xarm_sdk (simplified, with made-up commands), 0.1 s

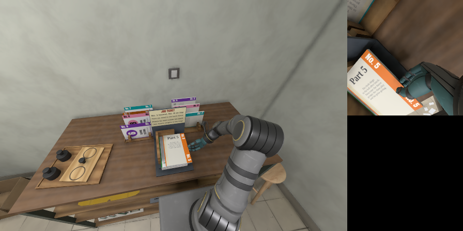R 394 -19 80, 1 95 -31, 0 -31 -95, 12, tips 13 27 105, 17 52 105, 4 52 105. Base. Camera 22 144 695, 73 -13 -67, -17 -99 0
arm.set_servo_cartesian([393.7, -19.3, 80.1, -108.0, -0.2, -0.7])
arm.set_gripper_position(128)
arm.move_thumb(13.2, 27.1, 104.6)
arm.move_index(17.3, 51.8, 105.2)
arm.move_middle(3.6, 51.9, 105.3)
base.move(0.0, 0.0, 0.0)

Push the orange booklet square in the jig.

arm.set_servo_cartesian([395.8, -0.6, 80.0, -107.6, 0.4, 0.2])
arm.set_gripper_position(130)
arm.move_thumb(13.5, 26.8, 104.2)
arm.move_index(17.3, 52.0, 105.9)
arm.move_middle(3.6, 51.8, 105.4)
base.move(-0.1, -0.1, 0.0)
